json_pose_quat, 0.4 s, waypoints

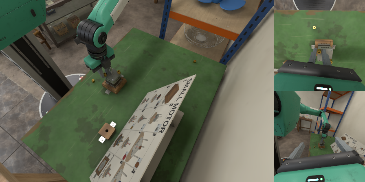R 323 -309 329, 14 99 -7, 90 -10 42, 110. L 464 73 102, -1 0 -100, 17 99 -1, 20. Base. Camera 795 -177 617, -27 42 -87, 84 54 0
{"right": {"position": [0.323, -0.309, 0.329], "rotation": [0.324, -0.437, -0.586, -0.600], "gripper": 0.110}, "left": {"position": [0.464, 0.073, 0.102], "rotation": [0.005, -0.084, -0.996, 0.003], "gripper": 0.020}, "base": [0.000, 0.000, 0.000]}

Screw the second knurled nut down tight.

{"right": {"rotation": [0.325, -0.438, -0.586, -0.600]}, "left": {"position": [0.463, 0.072, 0.102], "rotation": [0.003, 0.401, -0.916, 0.000]}}
